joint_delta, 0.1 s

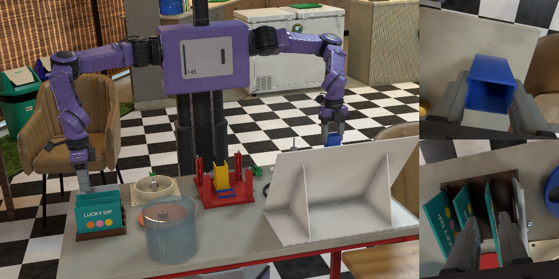R joints 93 70 71 83 -63 -83 -53, 524 -473 133, 5 0 -100, -100 1 -5, 26. L joints 123 105 38 125 -80 -94 53, 342 418 107, 0 0 -100, 2 100 0, 49. Torso joints 784. Base. Camera 1896 -327 770, -92 17 -36, 20 98 -5

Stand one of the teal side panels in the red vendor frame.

R500500500499500500500500 L516383514544570495626490 B500500500
